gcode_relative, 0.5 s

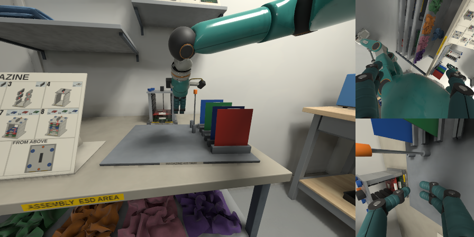R 506 -414 145, 48 -43 -77, -56 52 -64, 19, tips 0 -18 145, 12 18 146, -12 17 146. L 94 363 85, 40 -71 -58, 61 -27 75, 126, tips 0 75 145, 12 -74 147, -12 -74 147. Base. Head -46 16. Camera 173 -67 231, 67 -69 -28, -72 -70 0

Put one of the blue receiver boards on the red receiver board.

T1 G91 G1 X-84.7 Y-10.9 Z44.3 A14.4 B15.2 C1.6 S21.8
